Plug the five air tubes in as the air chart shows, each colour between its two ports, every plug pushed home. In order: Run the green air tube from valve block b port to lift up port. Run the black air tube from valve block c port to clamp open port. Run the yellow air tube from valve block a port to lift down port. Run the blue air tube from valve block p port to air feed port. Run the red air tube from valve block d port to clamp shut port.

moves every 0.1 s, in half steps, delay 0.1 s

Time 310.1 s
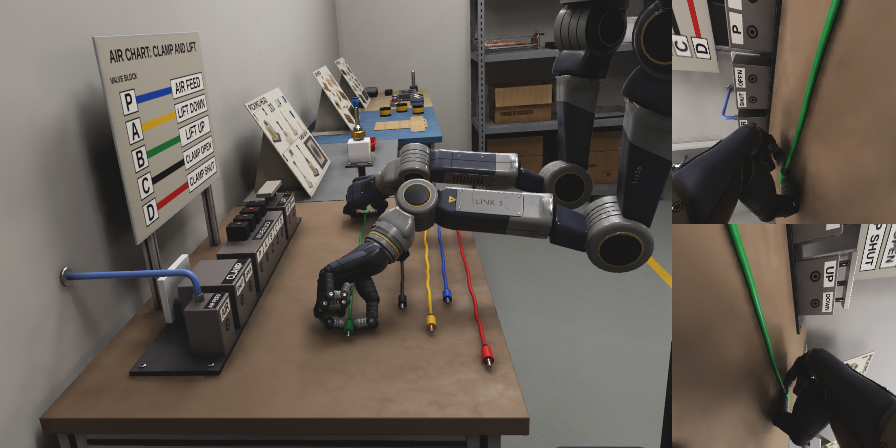C519 R506608581504570571401495511002t517533606i518558608m506544571r490540563l479539556e606585534 L490608443489570430599505489007t516474606i519449606m506456572r490460564l479461558e597583457

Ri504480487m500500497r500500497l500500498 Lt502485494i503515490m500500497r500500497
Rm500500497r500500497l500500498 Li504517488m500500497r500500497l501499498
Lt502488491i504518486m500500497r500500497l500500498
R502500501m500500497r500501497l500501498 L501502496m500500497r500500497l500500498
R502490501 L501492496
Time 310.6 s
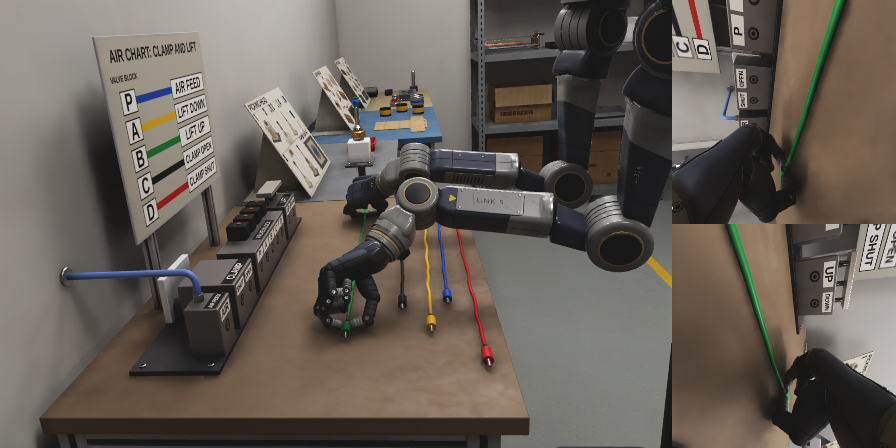C519 R506608581504570571401495510002t517534606i519557609m506544567r490540559l479540553e605585534 L490607443488570430599505489004t516470608i519446609m506456567r491460560l479460555e597583458

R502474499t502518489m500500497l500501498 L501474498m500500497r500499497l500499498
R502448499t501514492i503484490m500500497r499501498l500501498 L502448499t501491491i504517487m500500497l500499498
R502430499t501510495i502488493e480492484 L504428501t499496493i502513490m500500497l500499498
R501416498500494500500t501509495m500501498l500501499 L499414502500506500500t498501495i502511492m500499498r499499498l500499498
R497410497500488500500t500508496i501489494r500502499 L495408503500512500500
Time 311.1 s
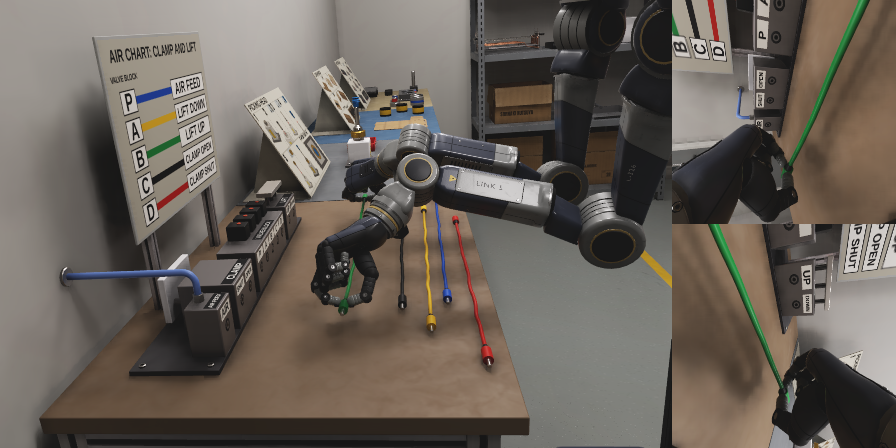C519 R505593581503570571400495509002t518533607i521557609m506544562r490542556l478542551e602584531 L490593444487570430599505487004t518471607i520447608m506456563r490459556l478459552e594582461

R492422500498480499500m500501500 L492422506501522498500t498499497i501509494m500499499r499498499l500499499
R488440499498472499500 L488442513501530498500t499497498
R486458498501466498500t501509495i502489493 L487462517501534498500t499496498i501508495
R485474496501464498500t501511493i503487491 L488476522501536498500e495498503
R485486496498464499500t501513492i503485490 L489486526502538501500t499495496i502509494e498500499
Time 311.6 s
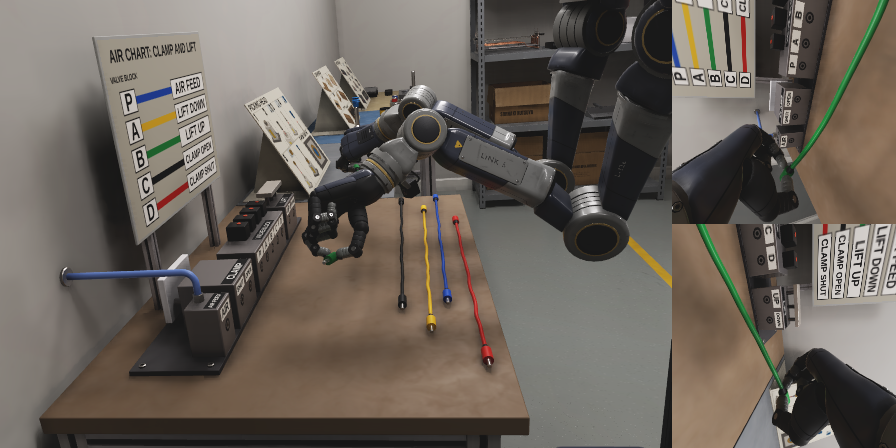C519 R501579580485571569402497482003t518533607i518557609m506545562r490543555l478542551e596582532 L486579448470571436592503460006t517473607i519449607m506455562r490457555l478458551e591580463

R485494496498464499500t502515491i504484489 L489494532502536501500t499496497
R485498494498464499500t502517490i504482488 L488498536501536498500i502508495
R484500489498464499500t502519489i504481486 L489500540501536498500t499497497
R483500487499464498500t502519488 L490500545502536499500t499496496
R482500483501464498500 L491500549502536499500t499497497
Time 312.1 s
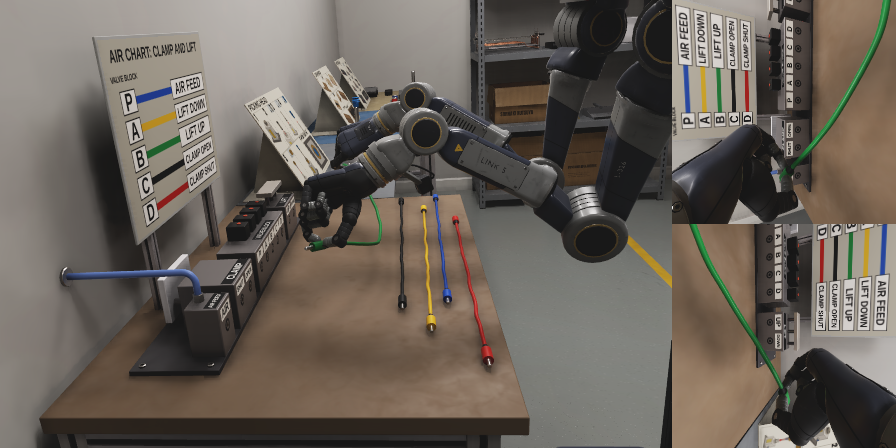C519 R495578578464572559414497450003t518533607i518557609m506545562r490543555l478542551e593581535 L482578459451572451573503432006t517473607i519449607m506455562r490457555l478458551e589580462

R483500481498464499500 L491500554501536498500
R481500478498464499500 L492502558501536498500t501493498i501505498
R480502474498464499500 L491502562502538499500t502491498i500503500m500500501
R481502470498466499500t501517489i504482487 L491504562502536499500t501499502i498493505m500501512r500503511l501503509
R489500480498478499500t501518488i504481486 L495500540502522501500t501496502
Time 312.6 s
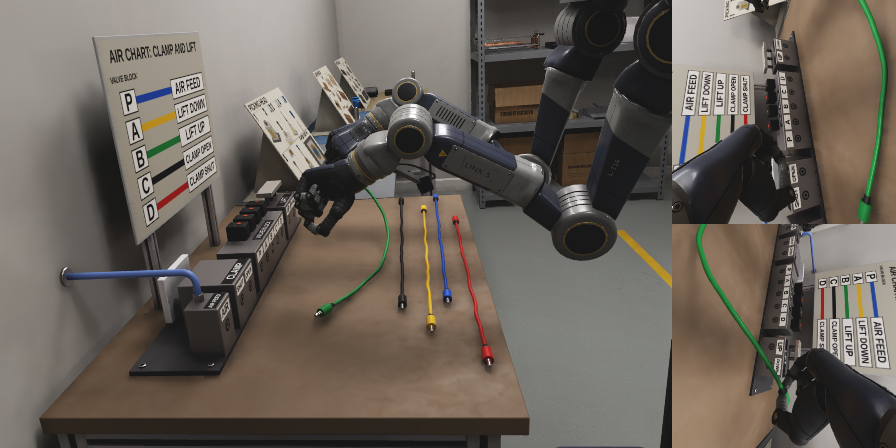C519 R489579570447573543435497424003t518533607i518557609m506545562r490543555l478542551e587579538 L478579477439573471545502411000t517466605i520454605m507456565r490458558l478459553e584579462

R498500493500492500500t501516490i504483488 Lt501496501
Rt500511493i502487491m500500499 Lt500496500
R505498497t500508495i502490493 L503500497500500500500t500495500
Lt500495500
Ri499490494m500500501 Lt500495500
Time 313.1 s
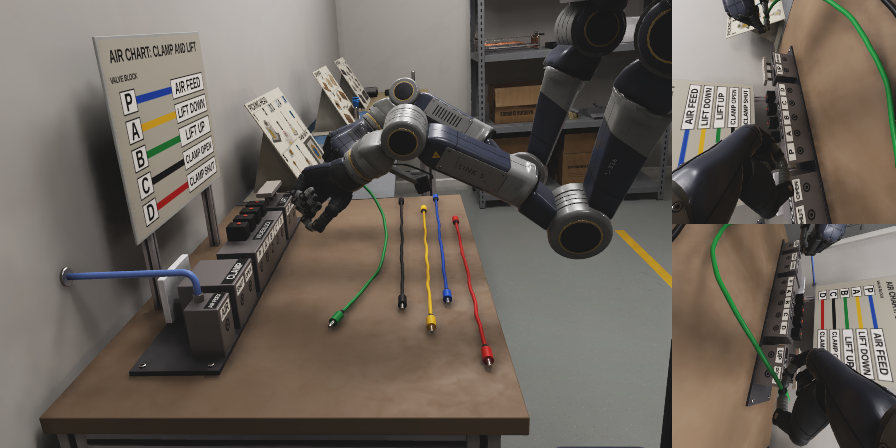C519 R488579569445573541438497422003t517534606i520557609m506545561r490543555l478542551e587579538 L478579478438573473542503409000t517460607i519448608m507456574r490460566l479461560e584578463

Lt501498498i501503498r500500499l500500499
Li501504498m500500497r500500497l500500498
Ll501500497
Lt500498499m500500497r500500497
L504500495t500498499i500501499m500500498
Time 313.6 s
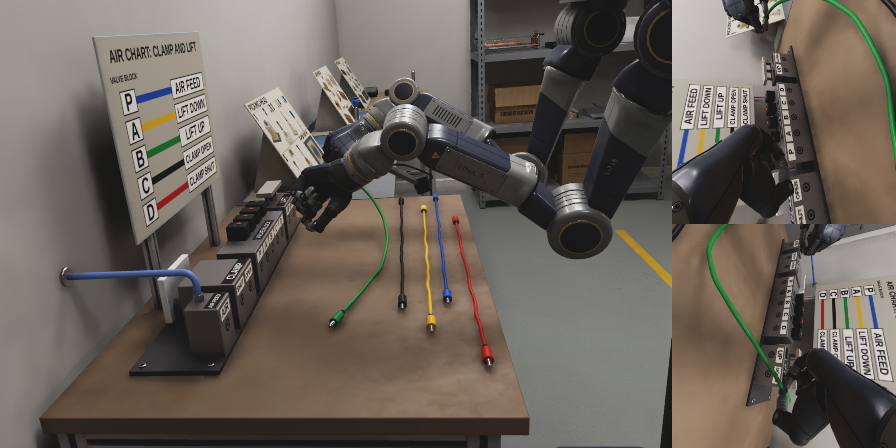C519 R488579569445573541438497422003t517533607i518557609m506545563r490543555l478542551e587579538 L478579478438573473542503409000t518461606i520449608m507456571r490460563l479461557e584578463

L508506486500494500500t499505502i499493501m500501500r500499500
L515512475500488500500t497516502i497480501m500500502r500500502l500500502
L519516468499478502500t498522501i497479500
L518518464499470504500t499516500i498482499m500500502r500500502
L519522462499466502500t500509500m500500503r500500502l500500502
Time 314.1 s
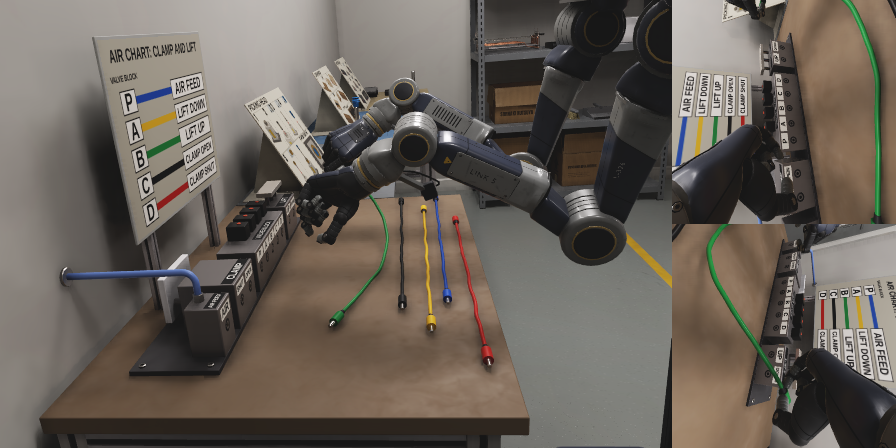C519 R488579569445573541438497422003t517533607i518557609m506545563r490543555l478542551e587579538 L481583471442572463556503417024t516480608i517427608m507456572r490460565l479461558e590581459

L518524464499464502500t500503499
L518528465499464502500l500500501
L517530467499466504500
L515532469499466504500
L514534471499466502500
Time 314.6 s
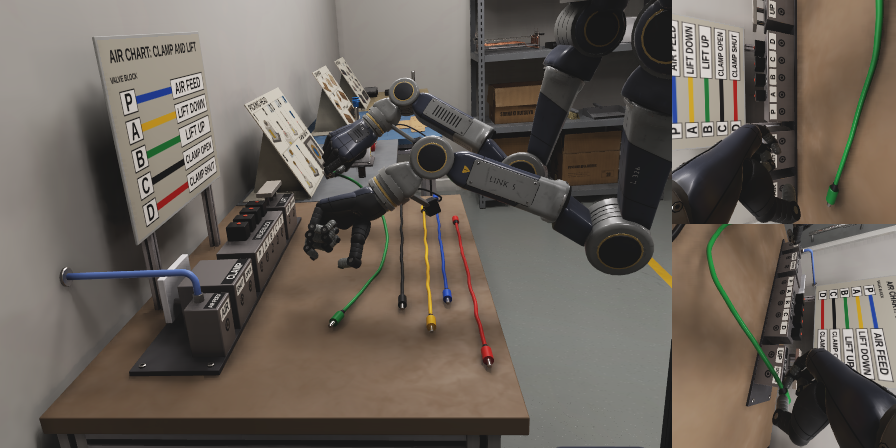C519 R488579569445573541438497422003t517533607i518557609m506545563r490543555l478542551e587579538 L486591461455571446580504440029t516483607i516423608m507456575r490460566l479461560e597584455

L514534473499468502500
L513532477499472502500
L509526482499482502500
L508518486500492500500
L507512489500496500500
